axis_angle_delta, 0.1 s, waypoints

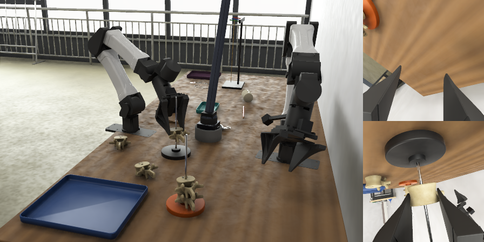R 177 -50 79, 54 64 -55, -76 65 0, 47. L 331 313 110, 49 -6 -87, -49 81 -33, 75. Camera 1216 448 538, -85 -39 -34, -42 91 1

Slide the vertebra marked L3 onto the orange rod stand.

right position: 0.0 0.0 7.0; rotation: 0.95 -0.03 -0.30 0.8; gripper: 4.3
